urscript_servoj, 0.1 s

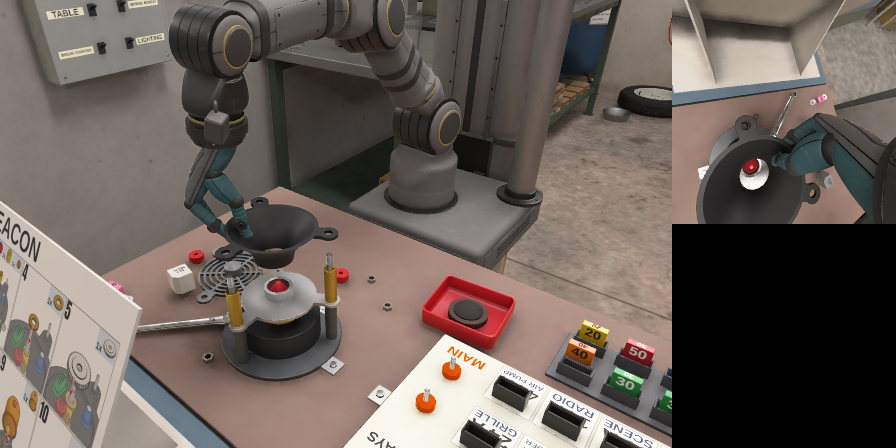R joints 8 33 18 60 -14 86 68, 545 38 158, -26 46 -85, 42 -73 -53, 0, tips 13 36 104, 20 43 105, 5 43 104. Torso joints 488. Base. Camera 852 441 470, -65 -55 -52, -64 77 -2
servoj([0.1349, 0.5786, 0.3073, 1.0479, -0.2455, 1.5038, 1.1837])
rq_move(255)
set_thumb([0.013, 0.036, 0.104])
set_index([0.020, 0.043, 0.105])
set_middle([0.005, 0.043, 0.104])
set_torso([0.488])
set_base([0.000, 0.000, 0.0000])

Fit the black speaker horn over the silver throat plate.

servoj([0.1343, 0.5797, 0.3060, 1.0538, -0.2462, 1.4991, 1.1877])
set_thumb([0.019, 0.073, 0.079])
set_index([0.014, 0.022, 0.094])
set_middle([0.003, 0.028, 0.093])
set_base([0.000, 0.000, 0.0001])
